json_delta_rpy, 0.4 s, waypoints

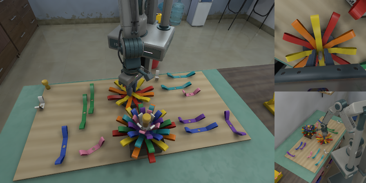R 454 149 59, 0 0 -100, 96 -28 0, 23. Base. Camera 866 318 545, -64 -22 -74, -36 93 4

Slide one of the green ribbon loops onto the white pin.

{"arm": {"position": {"x": 17.4, "y": -18.2, "z": 51.8}, "rotation": {"roll": 0.0, "pitch": 0.0, "yaw": -4.8}}, "base": {"forward": -0.2, "left": 0.0, "turn_left": 0.0}}
